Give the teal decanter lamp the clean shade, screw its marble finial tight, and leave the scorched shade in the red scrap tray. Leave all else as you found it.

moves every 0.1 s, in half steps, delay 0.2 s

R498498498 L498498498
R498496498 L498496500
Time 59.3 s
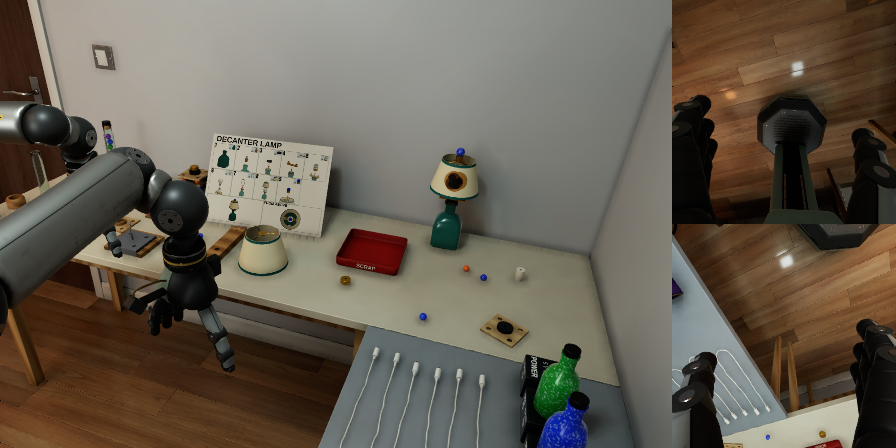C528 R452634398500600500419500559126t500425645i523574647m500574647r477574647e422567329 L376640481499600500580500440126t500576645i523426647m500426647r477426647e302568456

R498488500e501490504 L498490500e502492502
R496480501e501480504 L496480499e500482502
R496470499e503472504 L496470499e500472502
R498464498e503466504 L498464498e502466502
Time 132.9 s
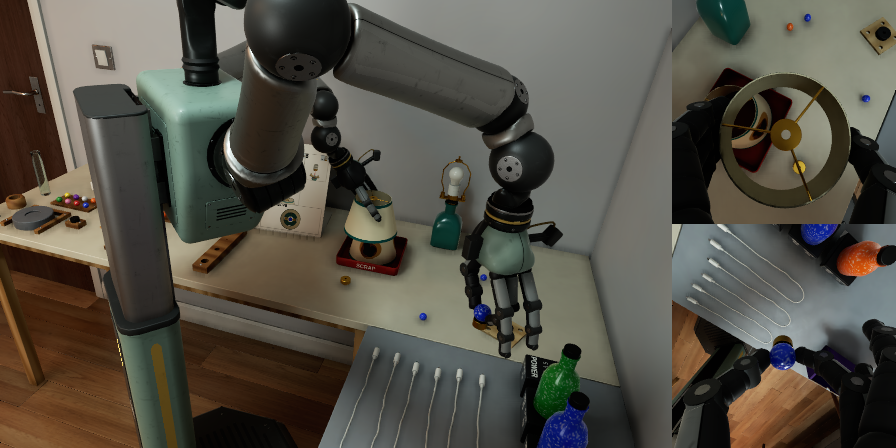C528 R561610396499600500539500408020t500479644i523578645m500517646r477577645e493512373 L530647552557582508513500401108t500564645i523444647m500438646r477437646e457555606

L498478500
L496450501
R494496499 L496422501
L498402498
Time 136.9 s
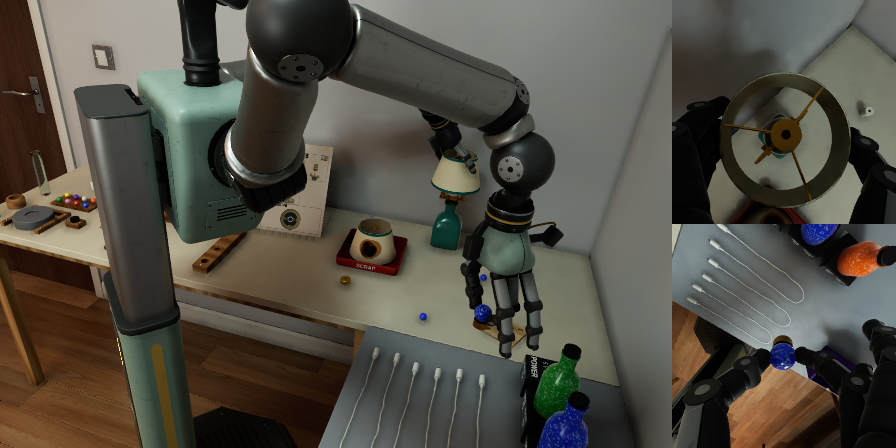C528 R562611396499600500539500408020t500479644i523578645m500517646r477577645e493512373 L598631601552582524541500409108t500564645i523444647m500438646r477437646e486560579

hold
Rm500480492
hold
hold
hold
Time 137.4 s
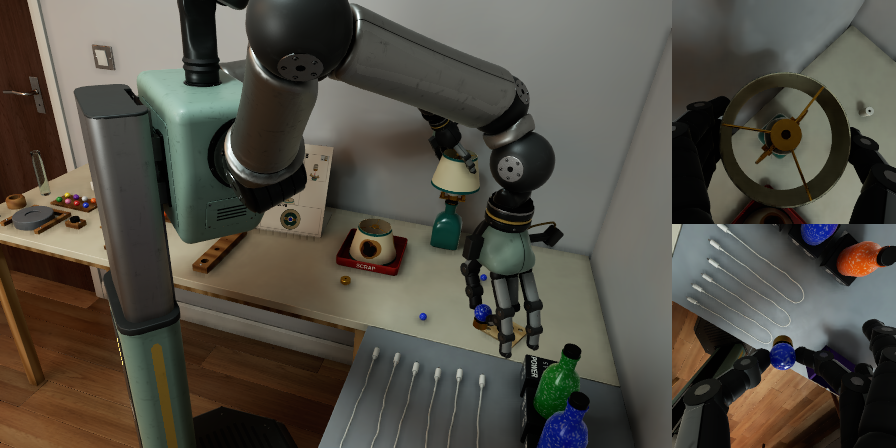C528 R562611396499600500539500408020t500479644i523578645m500517646r477577645e493512373 L598631601552582524541500409108t500564645i523444647m500438646r477437646e486559579

L494502501
L492506501
L494512501
L496514501
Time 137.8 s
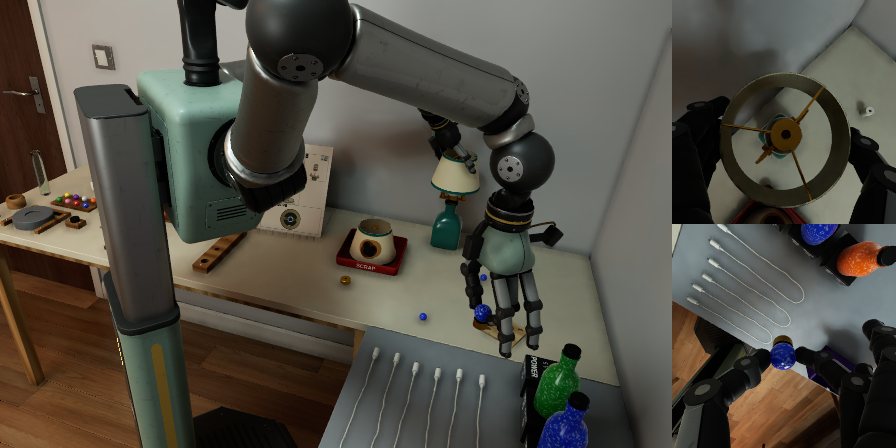C528 R562611396499600500539500408020t500479644i523578645m500517646r477577645e493512373 L598632601552582524541500409108t500564645i523444647m500438646r477437646e485560580

L496514499
L494512499
L494508501
hold
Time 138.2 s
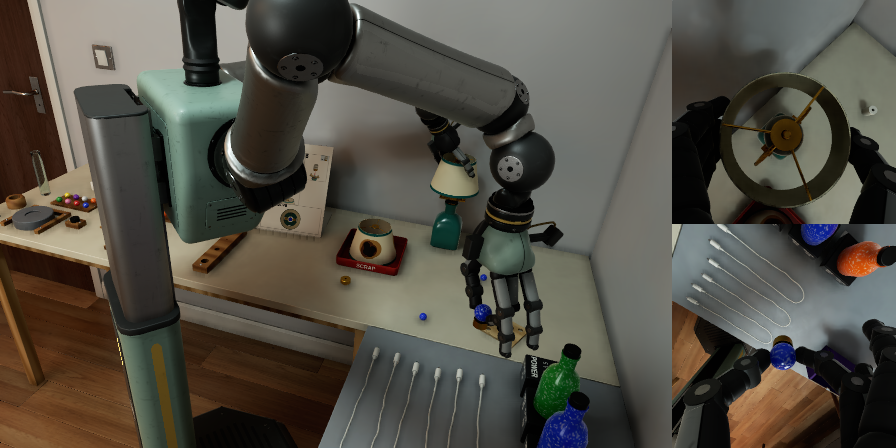C528 R562611396499600500539500408020t500479644i523578645m500517646r477577645e493512373 L598635601552582524541500409108t500564645i523444647m500438646r477437646e486561580

hold
Lt500493501m500505501r500505501
L496496499t500498500m500502500r500502500
Lt500501500i500499500m500499500r500499500
L496496501
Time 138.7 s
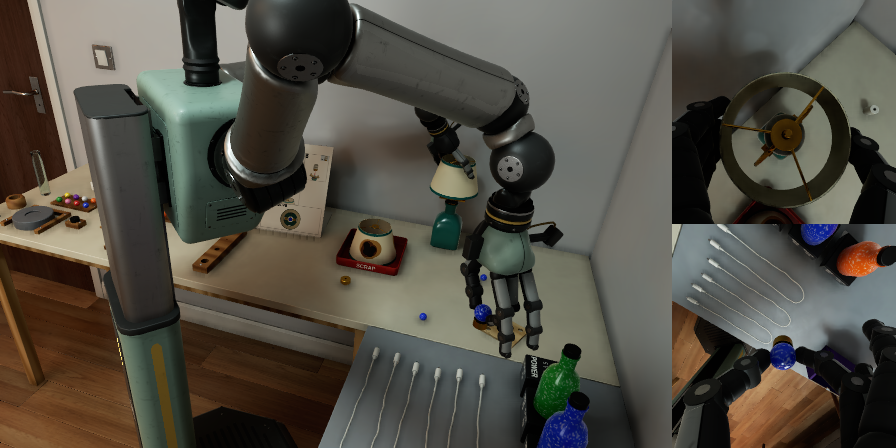C528 R562611396499600500539500408020t500479644i523578645m500517646r477577645e493512373 L598635601552582524541500409109t500565645i523444647m500438646r477436646e486562580

Lt500501500i500498500m500499500r500499500
L496494501i500498500m500499500r500499500
L496476501t500503500i500496500m500497500r500497500
L496454499t500506500i500491500m500494500r500494500
L493432497t500507500i500488499m500493500r500493500
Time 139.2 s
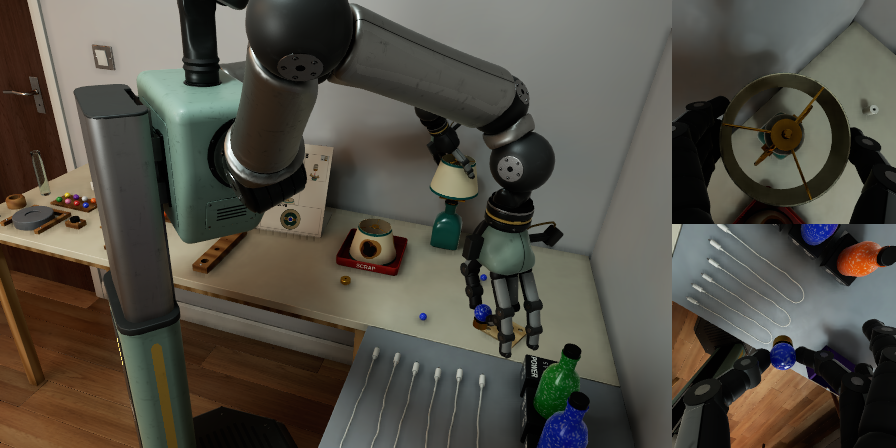C528 R562611396499600500539500408020t500479644i523578645m500517646r477577645e493512373 L598634601552582524541500409112t500566645i523442647m500437646r477435646e485560580

L488420492500502500500r500496500
L466430469500506500500t500502500
L446450445500510500500r500501501
L431470433500514500500i500499500
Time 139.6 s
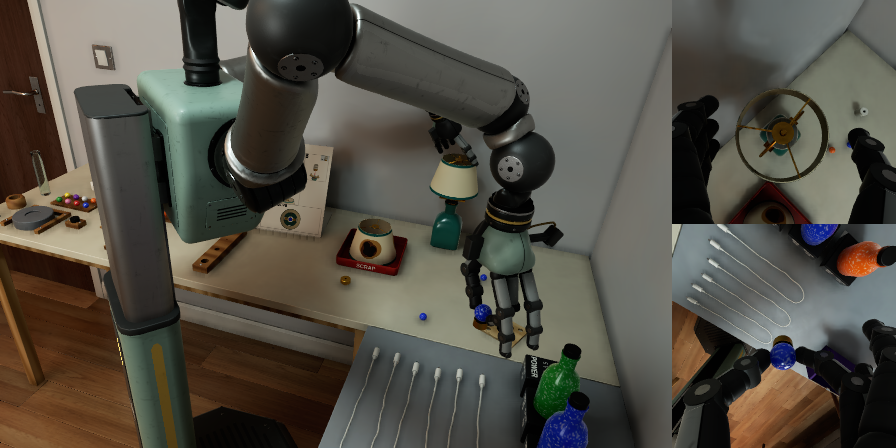C528 R562611396499600500539500408020t500479644i523578645m500517646r477577645e493512373 L596620600553582523540500408126t500573645i523431647m500429646r477428646e481551582

L424480426500516500500
L424488424498516500500
L425490422498516502500
L425488422500516502500
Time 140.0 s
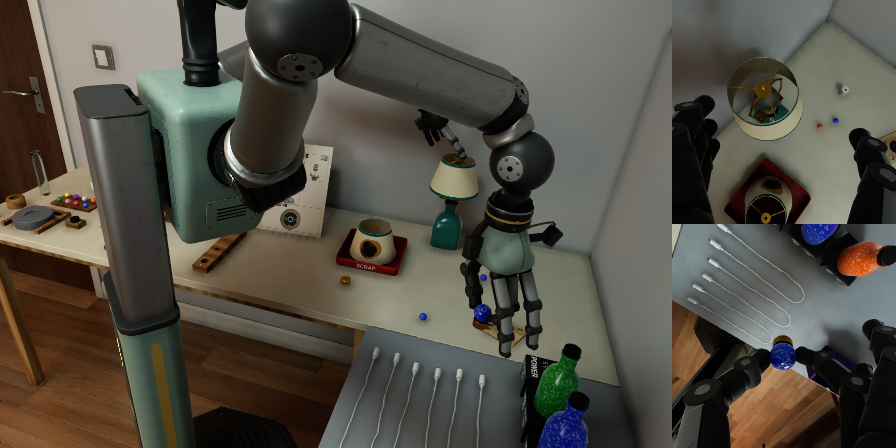C528 R562610396499600500539500408020t500479644i523578645m500517646r477577645e493512373 L579614582555582517529500404126t500573645i523429646m500429646r477429647e469543592

L423488420500516500500e464478516
L423488420498516500500e466478514
L423488422498516500500
L426488424498516500500
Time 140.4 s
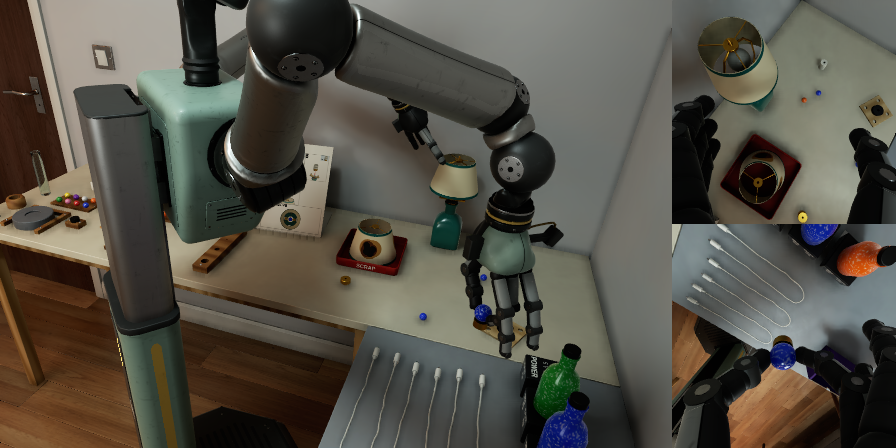C528 R562611396499600500539500408020t500479644i523578645m500517646r477577645e493512373 L565612567557581511519501402126t500573645i523429647m500429646r477429647e460538597

L428488423498516502500
L428490423500516502500
L433490431500514500500
L446492447498512500500e491482494
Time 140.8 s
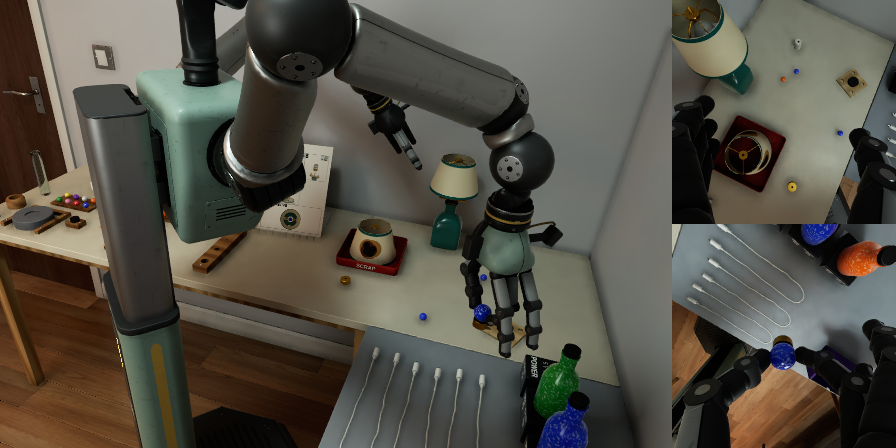C528 R562611396499600500539500408020t500479644i523578645m500517646r477577645e493512373 L549609550557582504507500400126t500573645i523429647m500429646r477429647e456535598

L463494464498508502500e495484495
L481496483
hold
hold
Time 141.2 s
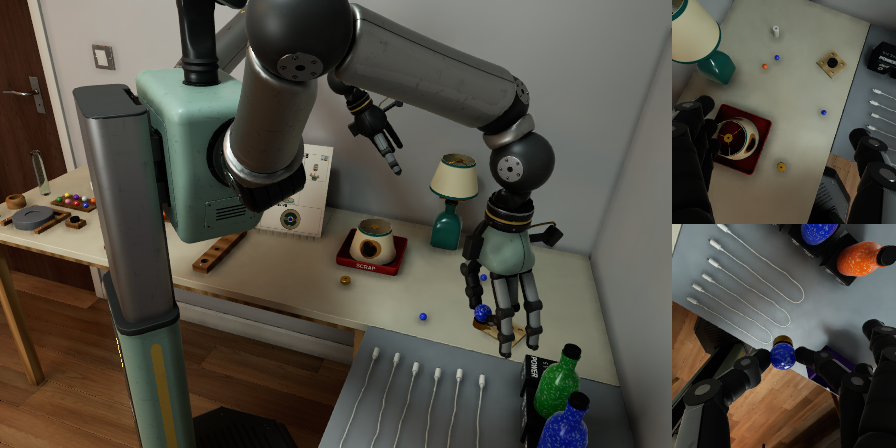C528 R562611396499600500539500408020t500479644i523578645m500517646r477577645e493512373 L539608540557582500500500400126t500573645i523429647m500429646r477429647e454532597

hold
hold
B500501505
B501504515
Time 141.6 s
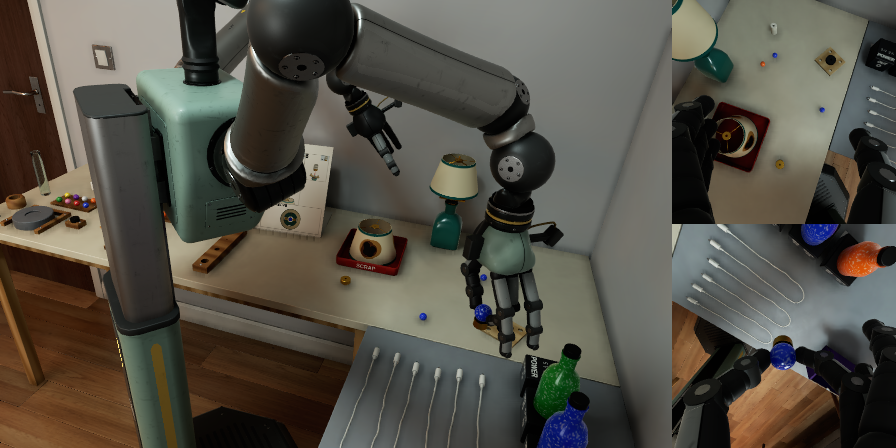C528 R562611396499600500539500408020t500479644i523578645m500517646r477577645e493512373 L539608540557582500500500400126t500573645i523429647m500429646r477429647e454532597

B502508526
B503511536
B504513545
L494498503 B505516553
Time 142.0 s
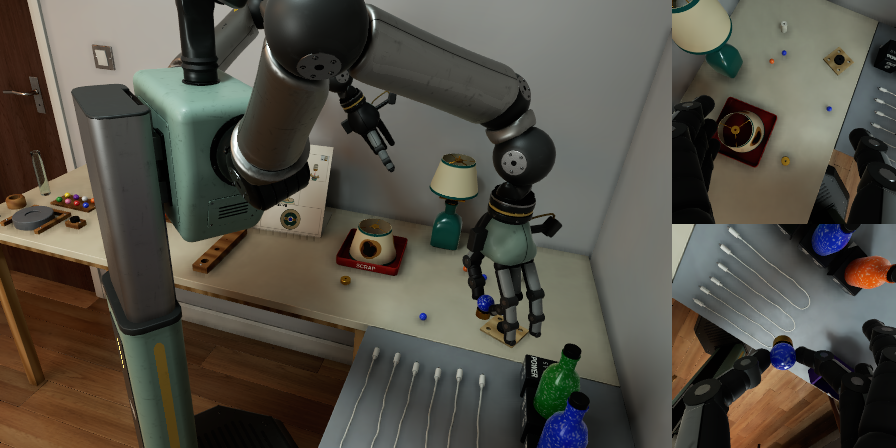C528 R566611408499600500545500411020t500479644i523578645m500517646r477578645e499512381 L533608550557582504507500400126t500573645i523429647m500429646r477429647e444532601

B505518561
B505520568
B506521572
B506522576
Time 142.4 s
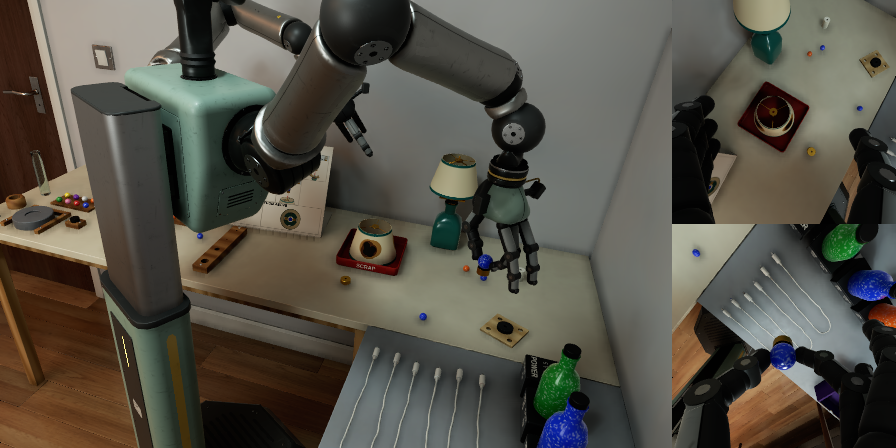C528 R573611442499600500561500420020t500479644i523578645m500517646r477578645e512512403 L515608575555582514525500403126t500573645i523429647m500429646r477429647e418532609

B506523580
B506524580
B506524579
B506523577
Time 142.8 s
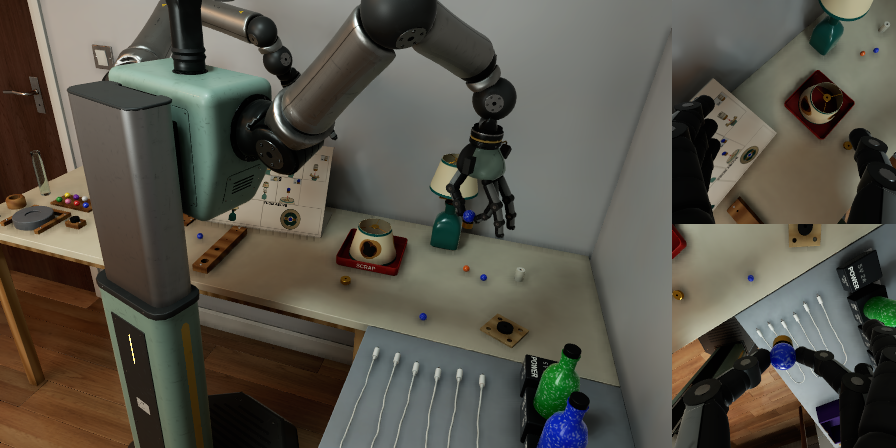C528 R572611492499600499579500439020t500479644i523578645m500517646r477578645e523512434 L481608605550582528549500413126t500573645i523429647m500429646r477429647e383532613

B506522575
Rm500479491 B505520570
B504518563
B504516555
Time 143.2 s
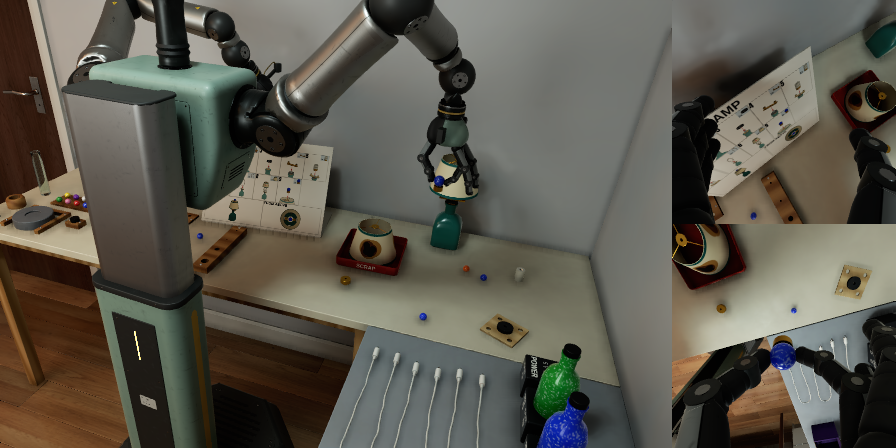C528 R562611531500600499591500458020t500479644i523578645m500517646r477578645e526512465 L448608622542582538567500426126t500573645i523429647m500429646r477429647e350532608

B504514547
B504511538
B503507527
B502504517
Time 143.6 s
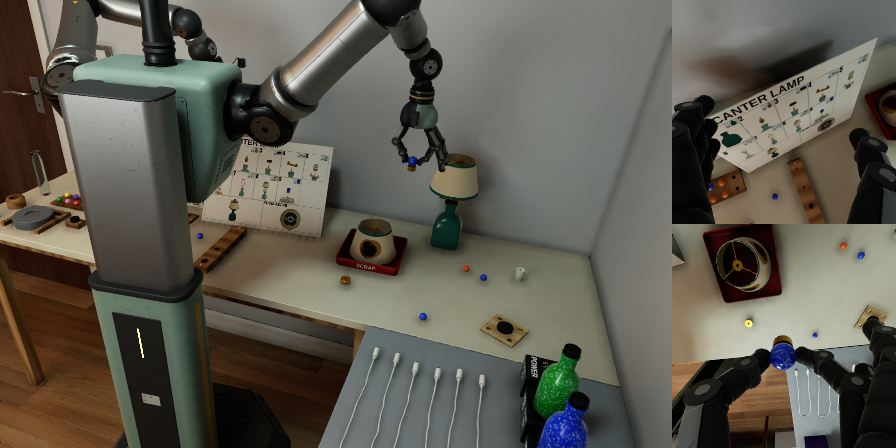C528 R552610552500600499595500469020t500479644i523578645m500517646r477578645e524512485 L428608628537582543576500434126t500573645i523429647m500429646r477429647e329532601

hold
hold
hold
hold
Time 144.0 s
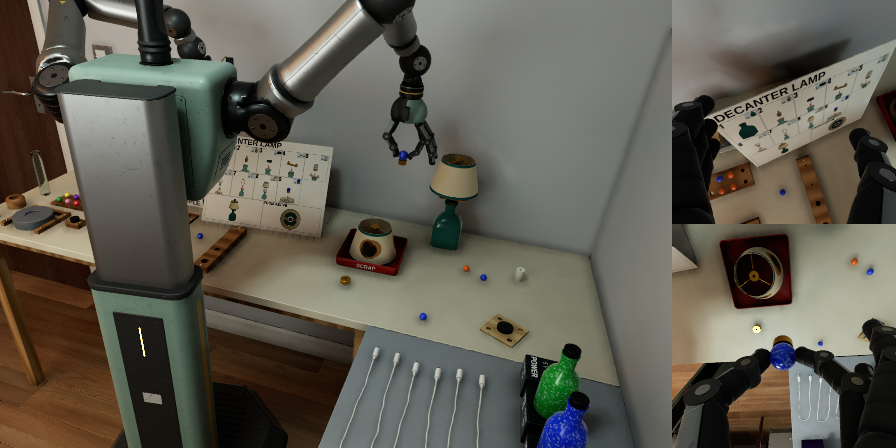C528 R550611557500600499596500472020t500479644i523578645m500517646r477578645e524512489 L423608629536582544577500437126t500573645i523429647m500429646r477429647e325532599

hold
hold
R512498510500506500500e519514513
R531498525500510500500e535526526
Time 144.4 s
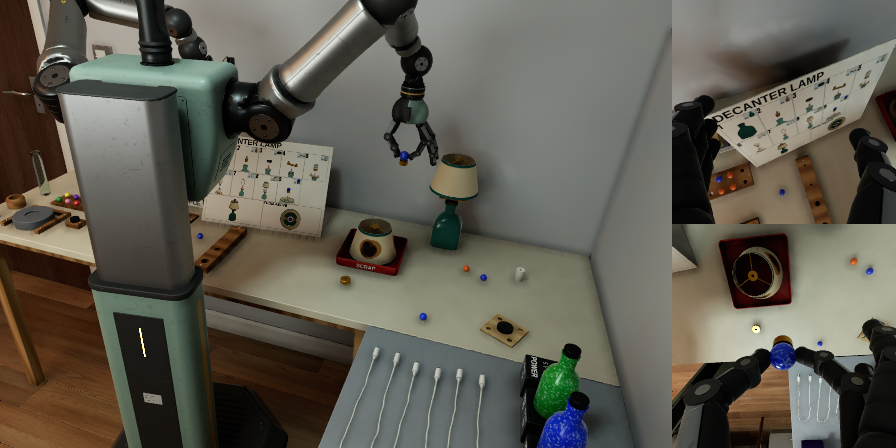C528 R550611557500600499596500472020t500479644i523578645m500517646r477578645e524512489 L423608629536582544577500437126t500573645i523429647m500429646r477429647e326532600

R552498542500516500500e537522548
R564496554500522500500
R570496563500524500500
R572496564502526498500
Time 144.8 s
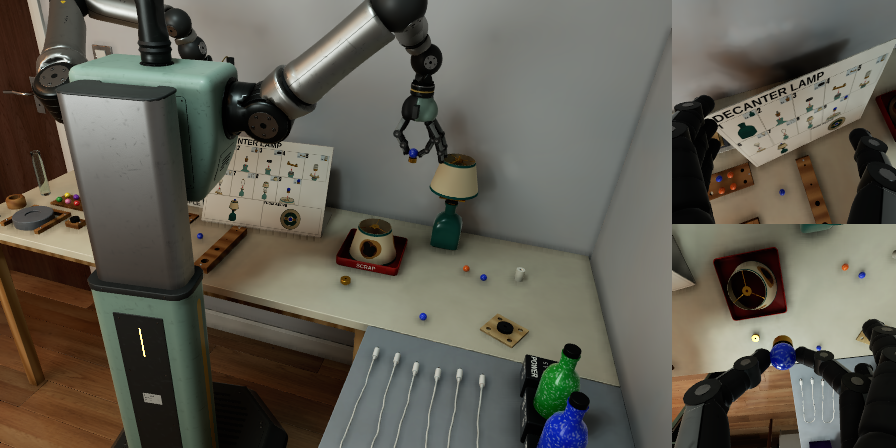C528 R563610567499600499591500459020t500479644i523578645m500517646r477578645e531516499 L424608629536582544577500437126t500573645i523429647m500429646r477429647e326532600

R574496564502526498500
R574494562502526500500
R576494564502526500500
R577496566500526498500
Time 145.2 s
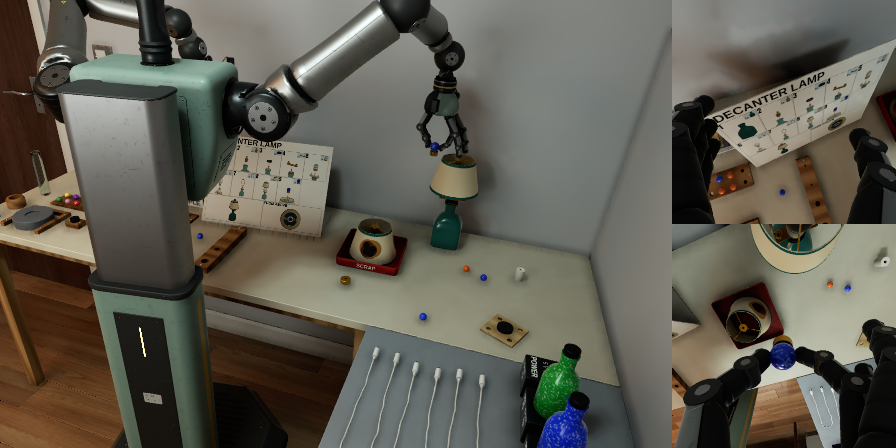C528 R579610581499600499581501441020t500479644i523578645m500517646r477578645e534519519 L423608629536582544578500437126t500573645i523429647m500429646r477429647e325532599

R574496564500524498500
R567496557502522498500
R550496542502518498500
R533496527502512498500
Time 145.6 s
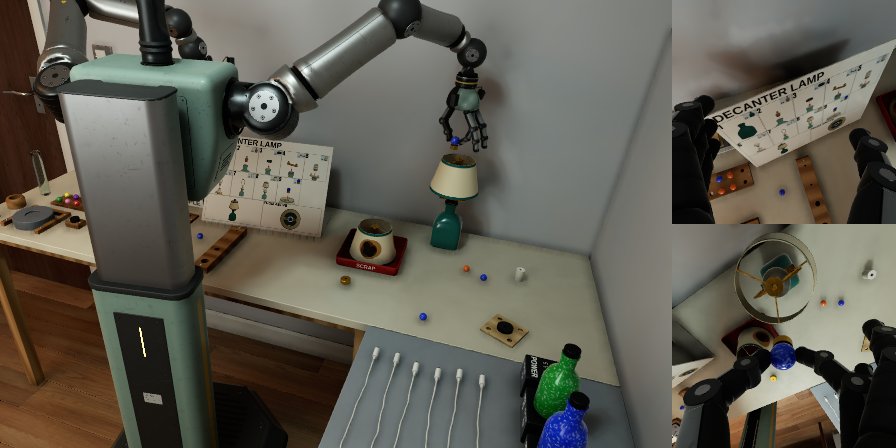C528 R594610594499600499571500429020t500479644i523578645m500517646r477578645e534527543 L423608630536582544577500437126t500573645i523429647m500429646r477429647e325532599

R514494510
R502496500
R497496496
hold
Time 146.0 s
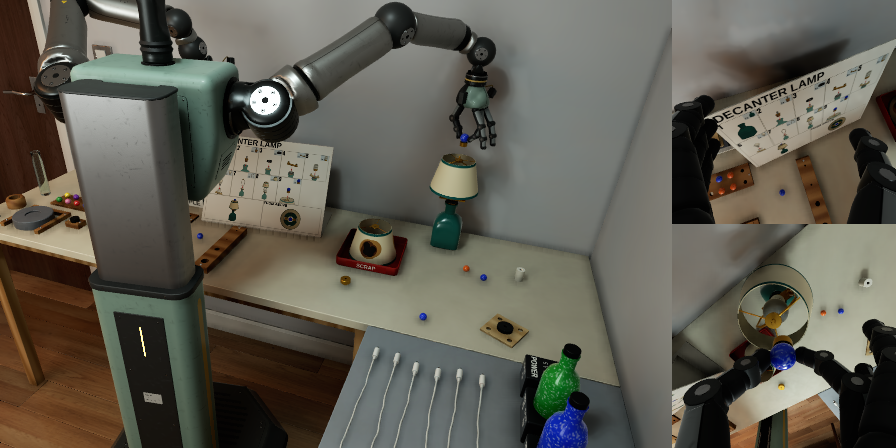C528 R599610598500600499567500426020t500479644i523578645m500517646r477578645e533532550 L423608629536582544577500437126t500573645i523429647m500429646r477429647e325531599

R496498501
R492498514
R490496522
R491496516
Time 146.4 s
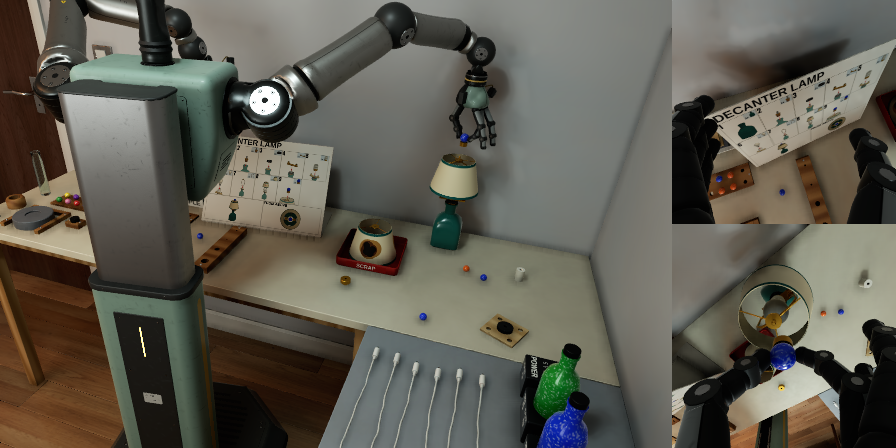C528 R598610599500600500567500426020t500479644i523578645m500517646r477578645e533532551 L423608629536582544577500437126t500573645i523429647m500429646r477429647e325532599

R493496505
hold
R497498496
R497500496
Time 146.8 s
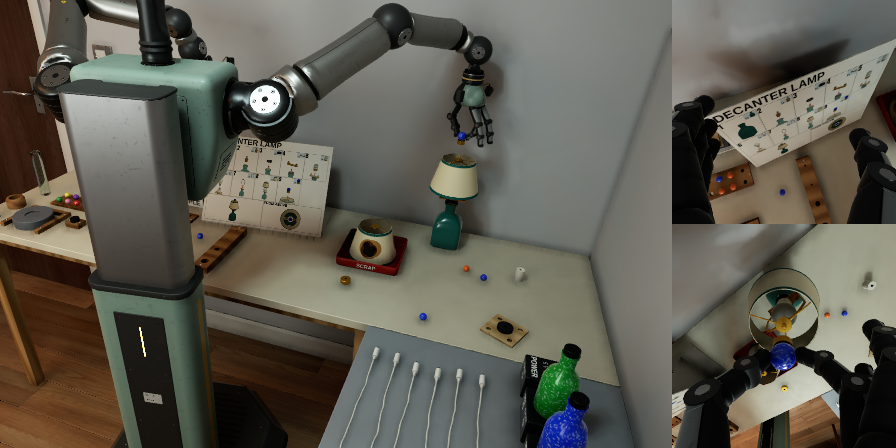C528 R598610601500600499567500426020t500479644i523578645m500517646r477578645e532532553 L423608629536582544578500437126t500573645i523429647m500429646r477429647e325531599

R500514498
R502528500
R504536497500502500500
R502532498
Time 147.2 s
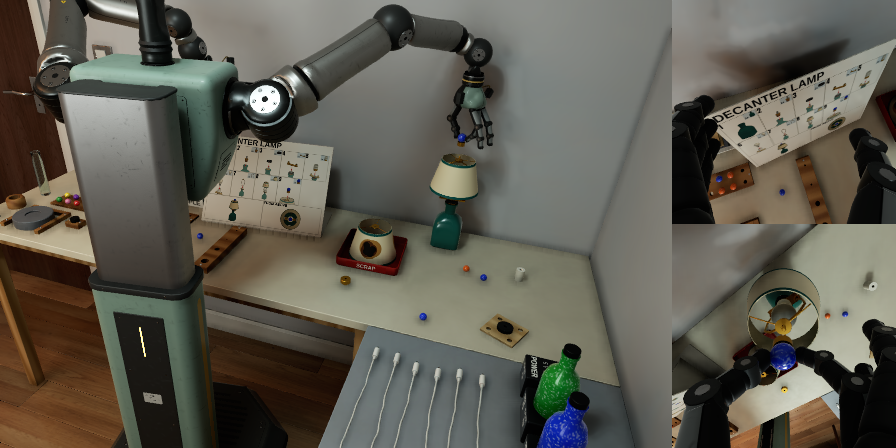C528 R598613602500600500567500426020t500479644i523578645m500517646r477578645e533534553 L423608629536582544577500437126t500573645i523429647m500429646r477429647e325531599

R498522498
R497514496
R495508497
R495508497
